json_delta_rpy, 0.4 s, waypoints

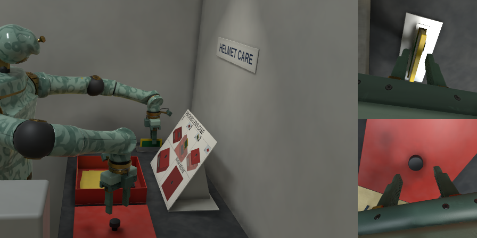R 485 -247 96, 0 0 -100, 67 74 0, 58. L 613 494 49, 7 2 -100, 19 -98 0, 30. Base. Camera 531 -1320 704, 10 95 -28, 99 -8 9

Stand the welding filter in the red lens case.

{"right": {"position": {"x": -0.1, "y": 0.6, "z": 0.1}}, "left": {"position": {"x": 0.0, "y": 0.1, "z": 0.1}, "rotation": {"roll": 0.0, "pitch": -0.1, "yaw": -0.5}, "grip": 0.00}, "base": {"forward": 0.1, "left": 0.0, "turn_left": 0.0}}
